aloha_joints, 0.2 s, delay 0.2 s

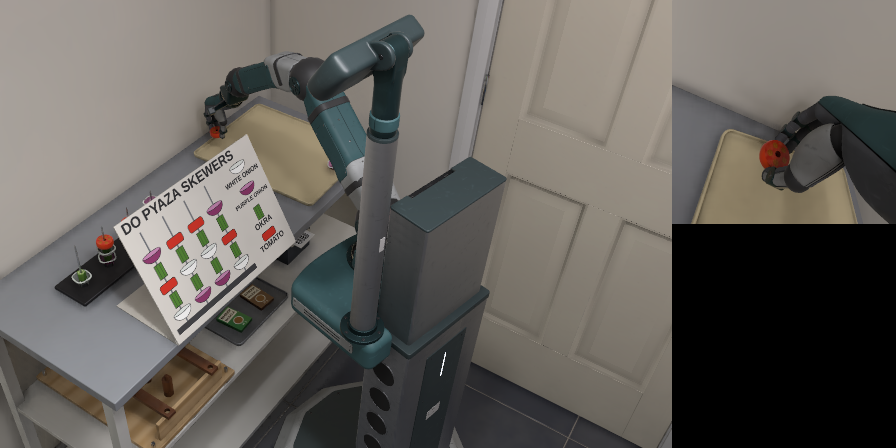R joints 9 47 77 19 0, 756 -90 77, 0 0 -100, 99 -15 0, 32, tips 15 22 124, 21 70 125, 4 68 125. Torso joints 567. Base. Camera -736 985 1345, 52 -55 -66, -70 -72 5
[0.150, 0.822, 1.347, 0.325, -0.001, 0.33, 0.015, 0.022, 0.124, 0.021, 0.070, 0.125, 0.004, 0.068, 0.125, 0.567, 0.000, 0.000, 0.000]

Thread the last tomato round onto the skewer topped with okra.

[0.026, 0.705, 1.446, 0.347, -0.004, 0.18, 0.015, 0.029, 0.123, 0.021, 0.066, 0.124, 0.004, 0.066, 0.125, 0.567, 0.000, 0.000, 0.000]
